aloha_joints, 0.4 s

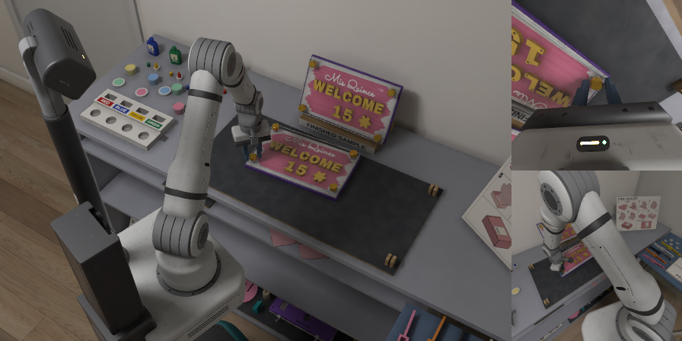R joints -32 40 111 0 29 -32, 481 266 53, 0 0 -100, -90 43 0, 30. Torso joints 533. Base. Camera -318 -828 1487, 40 54 -74, 77 -63 -5
[-0.565, 0.703, 1.939, -0.005, 0.500, -0.561, 0.27, 0.533, 0.000, 0.000, 0.000]

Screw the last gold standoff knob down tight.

[-0.564, 0.705, 1.939, -0.003, 0.498, -1.524, 0.27, 0.533, 0.000, 0.000, 0.000]
